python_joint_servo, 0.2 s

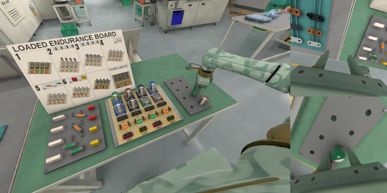R joints 54 76 -56 98 110 -100 0, 430 -474 38, 0 -1 -100, 76 -64 1, 49. L joints 111 80 -99 108 131 -114 66, 415 435 164, 0 0 -100, 1 -100 0, 58. Torso joints 321. Base. Head -23 50. Camera 144 -30 493, 60 -25 -76, -39 -92 0
right.servo_j([0.950, 1.333, -0.976, 1.706, 1.919, -1.743, 0.000])
right.gripper.move(0.049)
left.servo_j([1.930, 1.401, -1.722, 1.891, 2.290, -1.997, 1.158])
left.gripper.move(0.058)
torso.move(0.321)
base.move(0.000, 0.000, 0.000)
head.move(-0.398, 0.865)

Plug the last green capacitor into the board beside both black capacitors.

right.servo_j([0.938, 1.330, -0.979, 1.705, 1.904, -1.724, -0.007])
head.move(-0.397, 0.865)
